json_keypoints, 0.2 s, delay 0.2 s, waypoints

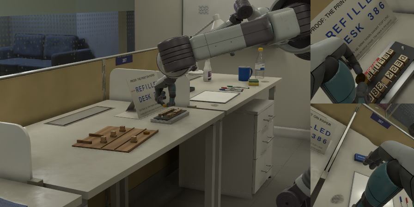R 647 -248 288, 0 0 -100, 100 0 0, 119, tips 21 -14 152, 30 130 154, 6 130 155. L 702 168 66, 0 0 -100, -98 22 0, 10, tips 25 -36 133, 26 -77 135, 8 -55 79. Base. Camera -602 2032 555, 58 -79 -20, -81 -59 0
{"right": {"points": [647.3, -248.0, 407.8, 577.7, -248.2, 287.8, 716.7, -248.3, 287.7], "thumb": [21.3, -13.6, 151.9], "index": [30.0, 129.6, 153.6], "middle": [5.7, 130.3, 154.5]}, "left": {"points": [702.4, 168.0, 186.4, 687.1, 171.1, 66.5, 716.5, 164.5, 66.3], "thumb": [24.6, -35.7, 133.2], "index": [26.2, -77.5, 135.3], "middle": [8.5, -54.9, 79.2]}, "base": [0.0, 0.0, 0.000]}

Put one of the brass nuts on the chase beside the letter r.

{"right": {"points": [647.4, -248.6, 407.7, 577.9, -248.4, 287.8, 716.9, -248.6, 287.7], "index": [30.0, 129.5, 153.6]}, "left": {"points": [711.5, 50.7, 176.4, 702.2, 50.3, 56.3, 722.0, 52.9, 56.4], "thumb": [25.2, -41.7, 131.0], "index": [27.2, -72.0, 133.2], "middle": [8.5, -54.9, 79.1]}}
